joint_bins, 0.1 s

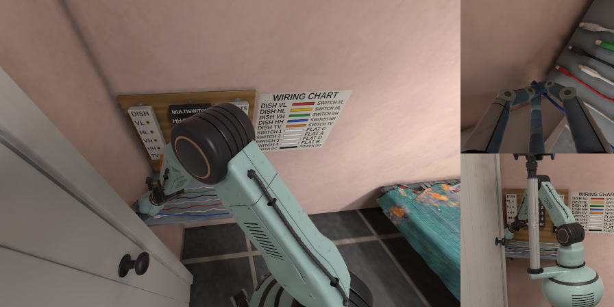R joints -29 35 109 -70 -23 -144, 475 387 927, 30 63 -72, -27 -67 -70, 0, tips 0 -2 143, 9 2 146, -9 3 146. Torso joints 288. Base. Head -25 43. Camera 47 175 1544, 66 -31 -69, -42 -91 0

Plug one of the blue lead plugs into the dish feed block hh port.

125 120 129 137 140 134 69 128 128 128 128 128 128 128 128 128 128 128 128 128 128 128
